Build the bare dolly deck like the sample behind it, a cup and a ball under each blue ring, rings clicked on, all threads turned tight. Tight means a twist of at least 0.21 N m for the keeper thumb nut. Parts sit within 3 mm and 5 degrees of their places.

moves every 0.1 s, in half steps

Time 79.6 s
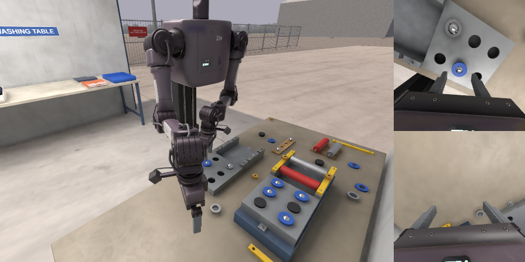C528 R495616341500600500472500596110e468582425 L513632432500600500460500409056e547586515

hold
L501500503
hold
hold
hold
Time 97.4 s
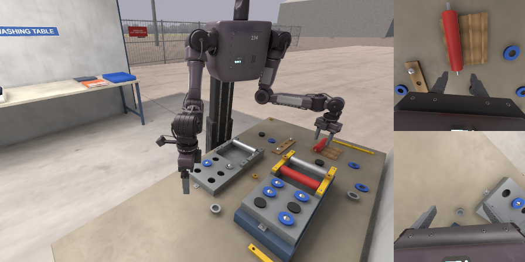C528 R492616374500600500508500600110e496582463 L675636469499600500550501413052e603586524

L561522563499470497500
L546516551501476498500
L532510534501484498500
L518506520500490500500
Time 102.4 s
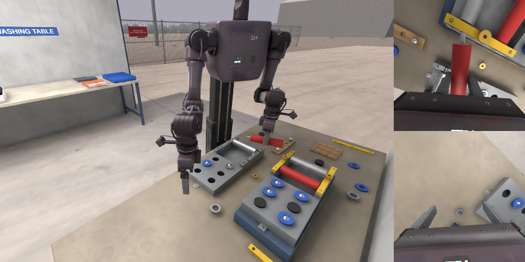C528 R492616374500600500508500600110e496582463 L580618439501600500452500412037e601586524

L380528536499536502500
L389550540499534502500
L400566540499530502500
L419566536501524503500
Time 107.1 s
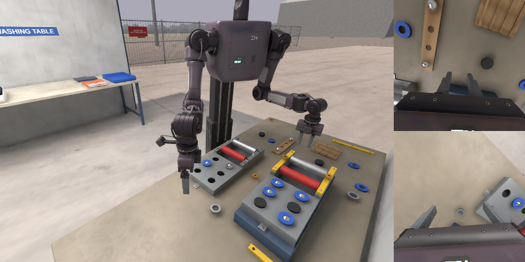C528 R492616374500600500508500600110e496582462 L641632454500600500578500438035e603585536

L626504520498432499500
L626508524499436497500
L625514526501438498500
L624520528500440500500
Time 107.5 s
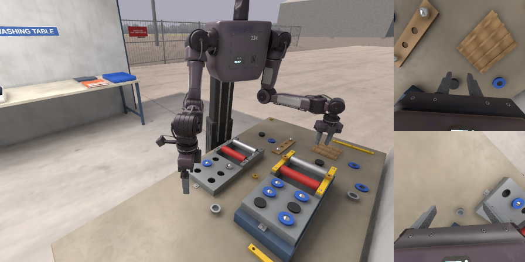C528 R492616374500600500508500600110e496582462 L672635460500600500599500488035e608586526

L624526530500444500500
L623530532501446498500
L624532534501448498500
L621530537498450499500
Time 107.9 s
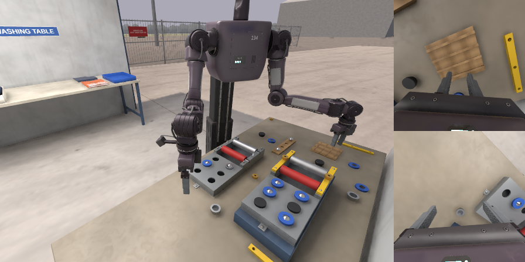C528 R492616374500600500508500600110e496582463 L699642468499600500596501529035e620585514

L620528539498452499500
L616524540501456498500e584468462
L607518539501460498500e585462471
L592514535499466497500e579460475
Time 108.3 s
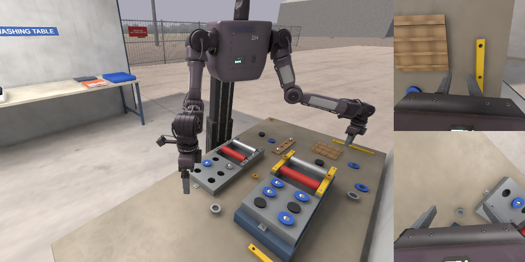C528 R492616374500600500508500600110e496582463 L723647477499600500581501558035e637579506

L571512526499474497500
L550508520501482498500
L532502513501488498500
L515500506
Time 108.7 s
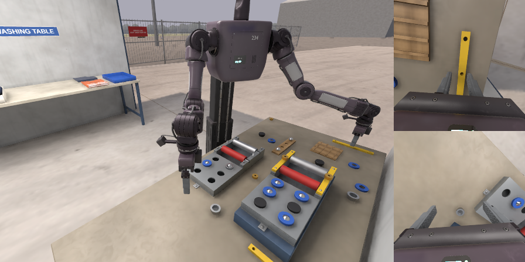C528 R493616375500600500508500600110e496582463 L734649481500600500573500568035e649572503

L503498503500498500500
hold
hold
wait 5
L499510504
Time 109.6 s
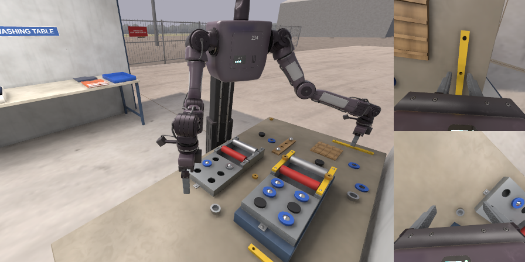C528 R492616375500600500508500600110e496582463 L734649481500600500573500568035e650571503

L500522506
L500522504
L499516502
L497510501
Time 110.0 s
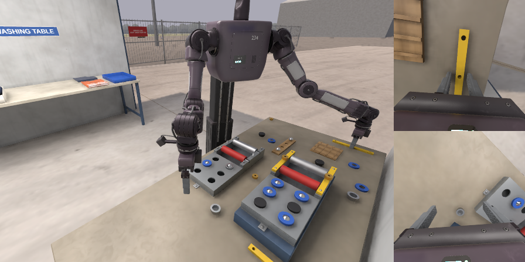C528 R493616375500600500508500600110e496582463 L734654482500600500573500568035e652569503

hold
hold
L497496501499500497465
hold
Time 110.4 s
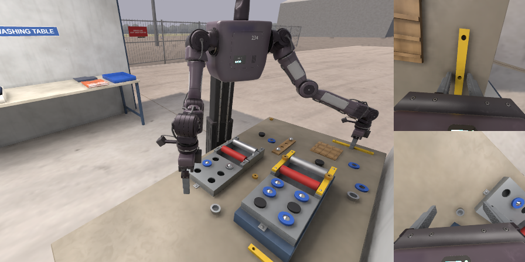C528 R492616375500600500508500600110e496582463 L735654482500600500573500568035e652569503

L497498503500500500500
hold
hold
hold
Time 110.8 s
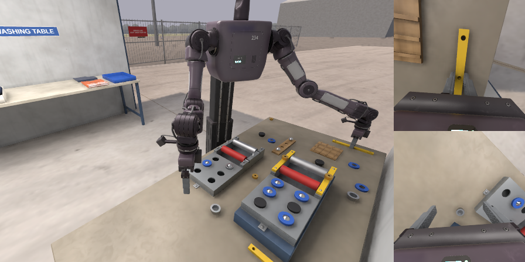C528 R492616375500600500508500600110e496582463 L734654482500600500573500568019e652569503

hold
hold
L491478494500502500500
L484454485500504500500
L466424467500510500500
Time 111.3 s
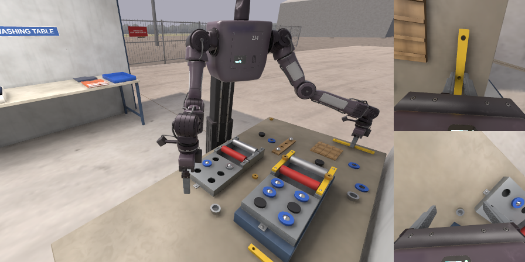C528 R493616375500600500508500600110e496582463 L733650480500600500574500567019e649571503

L443402449500514500500
L420396431500520500500
L407398420500524500500
L399412419500526500500
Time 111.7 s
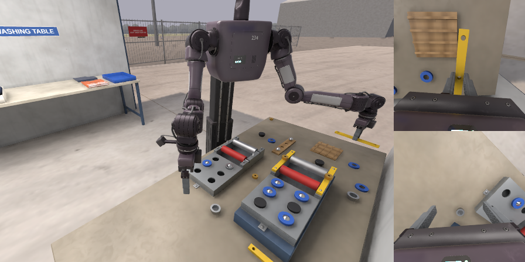C528 R492616374500600500508500600110e496582463 L718629466501600500583499556019e638578506

L394430421499528502500e469516513
L392458427499528502500e465514506
L389480432500528500500
L384492439500530500500
